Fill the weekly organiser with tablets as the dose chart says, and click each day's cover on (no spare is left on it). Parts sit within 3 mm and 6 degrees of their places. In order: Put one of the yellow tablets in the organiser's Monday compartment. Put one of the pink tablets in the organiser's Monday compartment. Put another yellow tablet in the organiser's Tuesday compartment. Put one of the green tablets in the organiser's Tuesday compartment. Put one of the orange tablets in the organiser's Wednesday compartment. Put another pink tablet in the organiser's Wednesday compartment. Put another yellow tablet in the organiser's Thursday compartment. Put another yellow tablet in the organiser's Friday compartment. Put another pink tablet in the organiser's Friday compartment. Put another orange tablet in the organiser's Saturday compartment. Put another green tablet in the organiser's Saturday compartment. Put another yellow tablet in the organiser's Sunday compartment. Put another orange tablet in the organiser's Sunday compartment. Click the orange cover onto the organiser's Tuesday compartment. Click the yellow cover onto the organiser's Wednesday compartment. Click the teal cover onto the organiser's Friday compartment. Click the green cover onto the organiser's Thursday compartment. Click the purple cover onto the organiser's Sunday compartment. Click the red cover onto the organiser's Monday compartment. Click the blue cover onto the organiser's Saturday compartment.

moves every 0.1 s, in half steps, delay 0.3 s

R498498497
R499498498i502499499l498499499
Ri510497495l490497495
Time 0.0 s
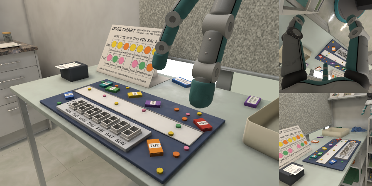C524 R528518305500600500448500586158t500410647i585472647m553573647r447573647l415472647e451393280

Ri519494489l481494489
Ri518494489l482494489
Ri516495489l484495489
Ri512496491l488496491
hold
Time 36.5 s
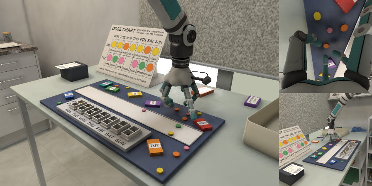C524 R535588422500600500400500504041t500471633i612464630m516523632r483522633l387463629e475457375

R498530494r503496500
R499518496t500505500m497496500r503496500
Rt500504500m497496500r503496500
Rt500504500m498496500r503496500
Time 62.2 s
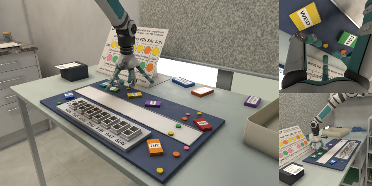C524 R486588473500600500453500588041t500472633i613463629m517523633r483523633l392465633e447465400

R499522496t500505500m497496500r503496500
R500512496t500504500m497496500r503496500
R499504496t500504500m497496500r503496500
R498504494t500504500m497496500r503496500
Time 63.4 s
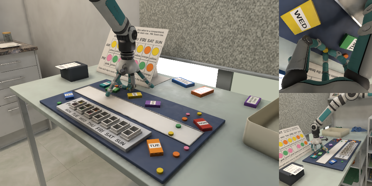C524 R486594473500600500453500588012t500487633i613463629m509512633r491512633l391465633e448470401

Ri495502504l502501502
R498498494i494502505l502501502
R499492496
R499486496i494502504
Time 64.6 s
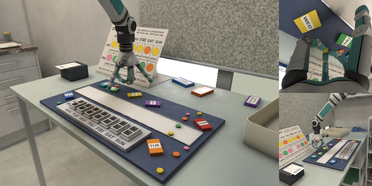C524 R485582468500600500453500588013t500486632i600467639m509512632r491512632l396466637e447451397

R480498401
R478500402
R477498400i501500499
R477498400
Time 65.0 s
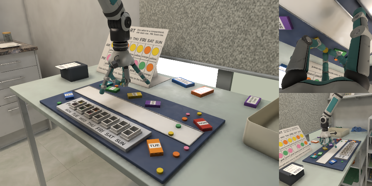C524 R480580447500600501453499588012t500486632i598468641m509512632r491512632l396466637e447436390

R477498400
R477498400i499500500
R479502405
R482512413
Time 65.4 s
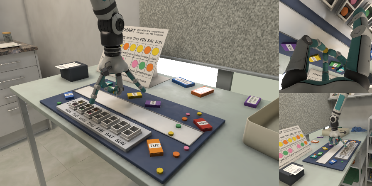C524 R475580425500600501453499588012t500486632i598468640m509512632r491512632l396466637e448427383

R486522435
R492528467
R498522488
R500510496
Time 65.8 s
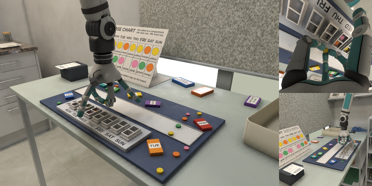C524 R471582405500600500453499588012t500486632i597468641m509512632r491512632l396466637e451424378

hold
hold
hold
hold
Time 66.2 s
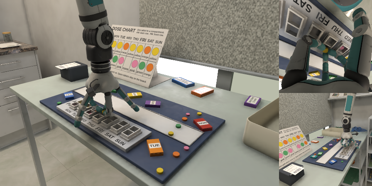C524 R471586403500600500453500588012t500486632i597468641m509512632r491512632l396466637e452426379

R499498496m499499500r501499500
R497500497t500500499m500499500r500499500
Rt500499500m500501500r500501500
Rm501501499r499501499
Rt500499500
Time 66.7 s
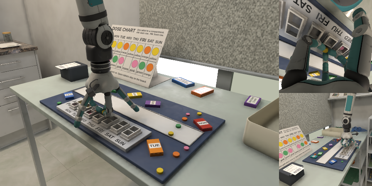C524 R470586403499600500453500588013t500486632i597468641m509512633r491512633l396466637e452426379

Rt500498500m501501500r499501500
R500494496t500494500i501500499m503504500r497504500
R503490497t500491500i508498495m505507500r495507500l495499496
R513480499t500489500i512496492m507509500r493509500
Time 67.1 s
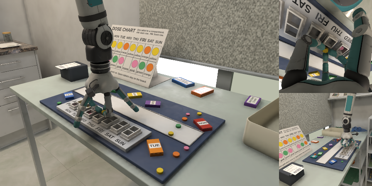C524 R470586403500600500453500588016t500484632i597468641m509513632r490513632l396466637e452426379

R528472500i512496492m505507501r495507501
R557476504500498500500i508497493l496498496
R585486509500496500500i504499496l496498496
R600494511500494500500i503499498
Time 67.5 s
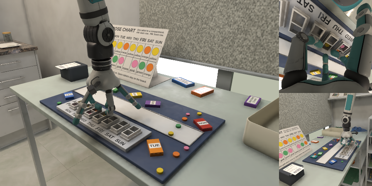C524 R473582403500600500453500588037t500473632i608465634m515521632r484521632l393466635e452424377

R607498511500492500500l494498494
R607498511499492498500
R604498510501494497500l497499498
R604498510502494499500l498499498
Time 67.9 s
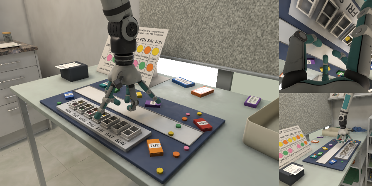C524 R494581406499600500449500586040t500472632i611464631m516522633r483523632l392465633e460428373

R607498511500492500500l496499496
R607498511499492498500l497499497
R605498512501492497500
R605498512501492497500
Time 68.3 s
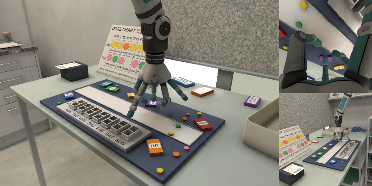C524 R518581409499600500445499583040t500472632i613463629m516522633r483523632l389464631e469437371

R605500512499494498500
R596512511500496500500
R582524507502496499500
R549532505
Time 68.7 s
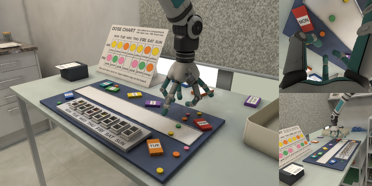C524 R542581412500600499440500580040t500472632i613463629m516522633r483523632l387463629e477452369

R518530502
R504518499
hold
hold
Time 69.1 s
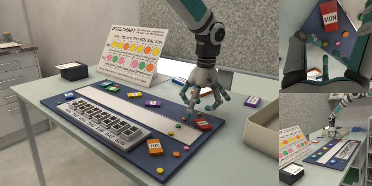C524 R553588413499600500438499579040t500472632i613463629m516522633r483523632l387463629e481468369

R497498499
hold
hold
hold
R497516499t500503500m498497500r502497500
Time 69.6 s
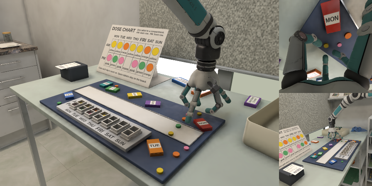C524 R554588413500600500438500579040t500472632i613463629m516522633r483523632l387463629e481468369

R497532497t500505500m497496500r503496500
R497530497m497496500
R497518499t500504500m497496500r503496500
Rt500504500m497496500r503496500
R497504497m497497500
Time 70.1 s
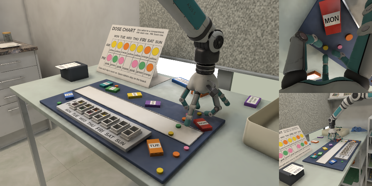C524 R553593413500600500438500579034t500475632i613463629m515520633r485520633l387463629e482473369

Rt500503501m497496501r503497501
Rt500503501r503497501
Rt500504501m498497501r503497501
Rt500504500m497496500r503496500
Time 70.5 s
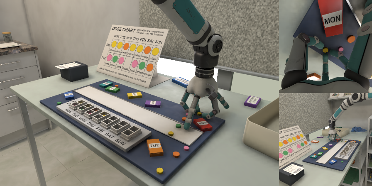C524 R553594414500600500438500579023t500480632i613463629m511515632r488516632l387463629e482474369

Rt500504500m497496500r502496500
Rt500504500m497496500r502496500
Rt500500499i500500501m500500499r500499500
Rt500502498i497501503m499499498r501499498l504502504
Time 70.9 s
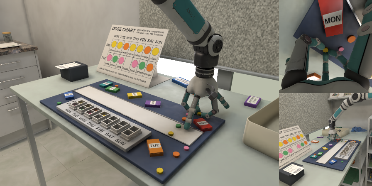C524 R553594414500600500438500579013t500484632i613463629m508511632r492512632l387463629e482474369

Ri495502505l506502505
R498500494t500502499i494502505r501499499l506502505
R496496495i494502505l506502505
R497490497i494502505l506502505
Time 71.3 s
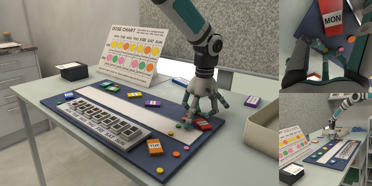C524 R553594414500600500438500579012t500485632i612464630m508511632r492511632l389464631e482474369

R499480498i494502505l506502505
R499468498i494502505
R494456496i495502504
R471446492
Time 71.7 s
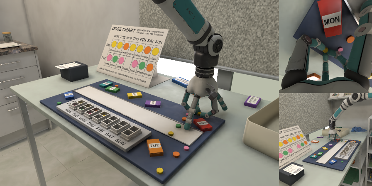C524 R553593413500600500438500579012t500485632i606465635m508511632r492511632l396466637e482471369

R443442485i499500501m500499500l499500499
R418460480
R403484475
R398498474i503499498m499498499l502500501
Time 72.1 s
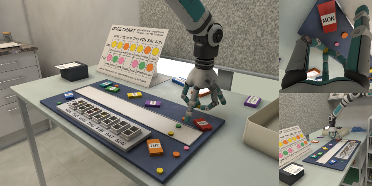C524 R549583412500600500438500579012t500485632i601467639m508511632r492511632l399467639e479455368

R398500474
R396498473
R398498472l503501501
R398498472
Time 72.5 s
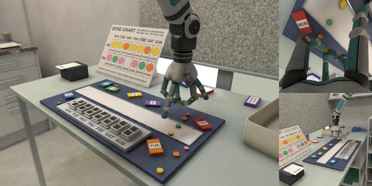C524 R528580407500600500438500579012t500485632i602466638m508511632r492511632l399467639e472439369

R398498472
R398500472
R400502474
R405506476
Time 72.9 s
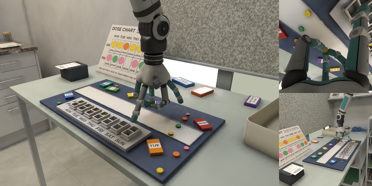C524 R505580402500600500439500579012t500485632i603466638m508511632r492511632l403468640e464428369

R417514478
R447524484
R478528491
R496518495
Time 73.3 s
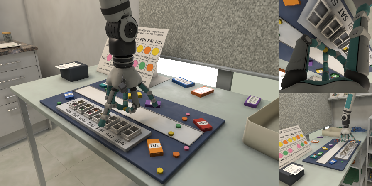C524 R484581396500600500438500579012t500485632i603466638m508511632r492511632l403468640e457423372

hold
R499498498
R499498498
hold
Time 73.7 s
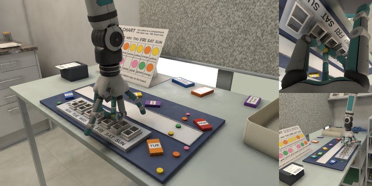C524 R479586395500600500439500579012t500485632i603466638m508511632r492511632l403468640e458426374

hold
hold
Rt500501500i501500500m499499500r501499500
R499500498t500501500m500499500r500499500
Rt500499500m500501500r500501500
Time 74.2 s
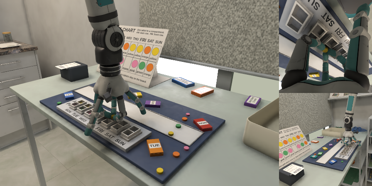C524 R479586395500600500438500579012t500485632i603466637m508511632r492511632l403468640e458426374

Ri500499500m501501499r499501499
Rt500498499i499500501
Rm501501500r499502500
R499496498t500495500i500501500m503504500r497504500l499500499
R501490497t500492501i505499496m506508501r494508501l492498495
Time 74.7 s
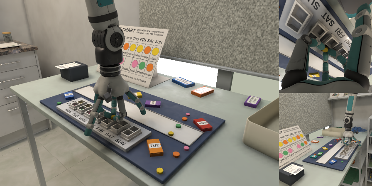C524 R479586395500600500438500579014t500484632i604466637m508512632r492512632l403468640e458426374

R508480499t500489501i508498494m507510501r493509501l488496492
R523472504t500493501
R551476511500496500500t500496500i507498494m503505500r497504500l493498495
R577486516500490500500r498502500l495498496
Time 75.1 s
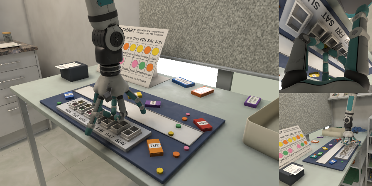C524 R479585395500600500438500579027t500477632i604466637m512517632r488517632l399467638e457424373

R591494521500486500500i503499497
R597498523500484500500l498499498
R598498523500482500500
R597498523499482498500i502499497
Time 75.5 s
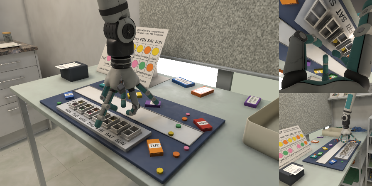C524 R492581399500600500435500576040t500472633i612464630m516523633r484522632l388464630e462426370

R597498523499482498500l498500498
R597498523502482499500
R598498523502482499500l497499497
R594500522501484497500
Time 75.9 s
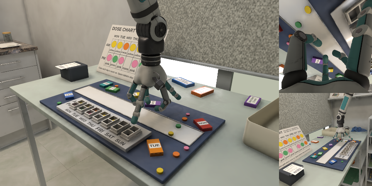C524 R514581405500600499425500566041t500471633i610464632m516523633r483523633l389464631e469435370

R584512519499488498500i504499496
R571526518499492498500
R542532510502496499500
R515530501
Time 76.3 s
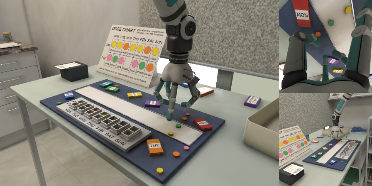C524 R535581410500600500417500556041t500471633i609464632m516523633r483523633l389464631e476449369

R501516497
hold
hold
hold
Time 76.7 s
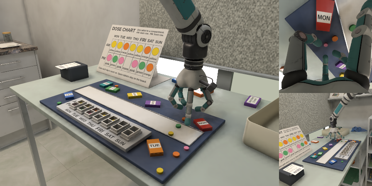C524 R543588412499600500415499553041t500471633i610465632m516523633r483523633l388464630e479458370

hold
R497516499t500504500i503499497m498497500r502497500l499500499
R497532499t500505500m497496500r503496500
R497530499t500505500m497496500r503496500
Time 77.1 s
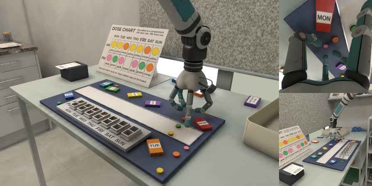C524 R543588412500600500415500553041t500471633i610465632m516523633r483523633l388464630e479458370

R497518499499500498500t500504500m497496500r503496500
R497508497t500504500m497496500r503496500
Rt500504500m497496500r503496500
Rt500504500m498496500r503496500
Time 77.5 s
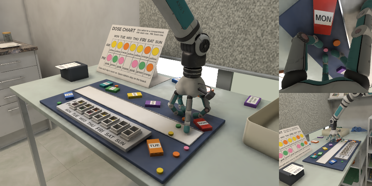C524 R543594412500600500415500553030t500477632i610465632m513519632r486519632l390464631e479463371

Rt500504500m498496500r503497500
Rt500504501m498496501r503497501
Rt500504501m498497501r502497501
Rt500504501m497497501r502497501
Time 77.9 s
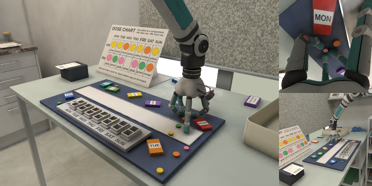C524 R543594412500600500415501553019t500482632i610464632m510514632r490514632l390464631e479463371

Rt500505500m497497500r503496500
Rt500499500m500500501r501498500
Rt500501499i502499498m499499499r501499499
Rt500502498i499500501m499498498r501499498l501500501
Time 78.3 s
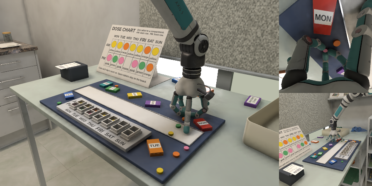C524 R543594412501600500415501553010t500486633i610464632m508510633r492510633l390464631e479463371

R499502496i497501502l503501503
R499498496i496501503l504501503
R499490496i496501504r501498499l504501503
R499482496i494502505l503501502
R499470498l505502503
R495456498i498501502l505502504
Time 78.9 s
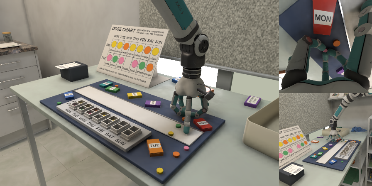C524 R543593412500600499415501553010t500487632i608465634m508510632r492511632l394465635e479462371

R475446490500504500500l506502504
R453444484500508500500
R429460476500518500500
R412482471501528502500
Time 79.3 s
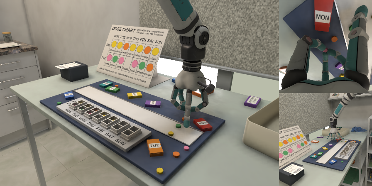C524 R541585411501600500416501554010t500487632i602467638m508510632r492510632l399467639e477453370

R405496470501530502500
R403500468500532500500
R404500468500532500500
R404498468499532503500
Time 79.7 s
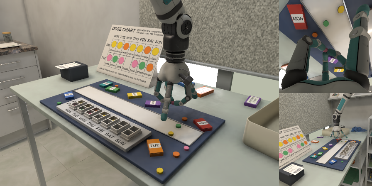C524 R523580406501600500427500569010t500487632i603467638m508510632r492510632l402468640e471437369

R404498468499532503500
R404498468501532502500
R404498468500532500500
R406500467500530500500
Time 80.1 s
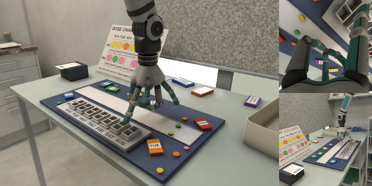C524 R501580399501600500447500585010t500487632i603467638m508510632r492510632l402468640e464427369

R414508471501524502500
R426518474501516502500
R455526483
R481526490
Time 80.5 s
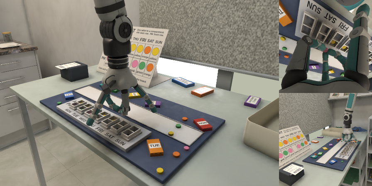C524 R481581393501600500467500594010t500487632i603467638m508510632r492510632l402468640e457422370

R496516495
hold
hold
hold
